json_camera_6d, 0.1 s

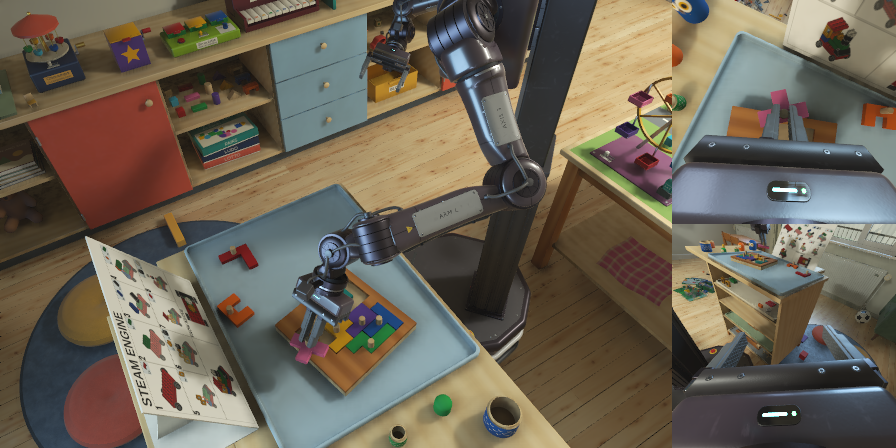R 137 -443 1625, -37 86 -35, -93 -37 8, 110. L -55 229 1050, -30 88 36, -76 -46 46, 12. Base. Camera 1036, -5 -67 -74
{"right": {"position": [0.137, -0.443, 1.625], "rotation": [0.063, -0.358, -0.932, -0.926, -0.368, 0.079], "gripper": 0.110}, "left": {"position": [-0.055, 0.229, 1.050], "rotation": [-0.574, 0.135, -0.807, -0.760, -0.455, 0.464], "gripper": 0.012}, "base": [0.000, 0.000, 0.000]}

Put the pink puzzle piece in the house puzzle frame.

{"right": {"position": [0.137, -0.443, 1.625], "rotation": [0.064, -0.358, -0.931, -0.926, -0.369, 0.078], "gripper": 0.110}, "left": {"position": [-0.050, 0.218, 1.060], "rotation": [-0.465, 0.191, -0.865, -0.854, -0.354, 0.381], "gripper": 0.006}, "base": [0.000, 0.000, 0.000]}
